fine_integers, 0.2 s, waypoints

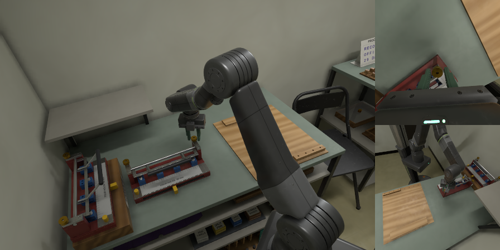R 573 -260 127, 0 0 -100, -93 -37 0, 33. Base. Camera 107 386 851, 47 -62 -63, -84 -54 -10
57318,-25953,12718,25944,-17679,-49,3350,0,0,0

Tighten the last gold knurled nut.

57320,-25950,12724,28123,-13955,-63,3350,2,15,0
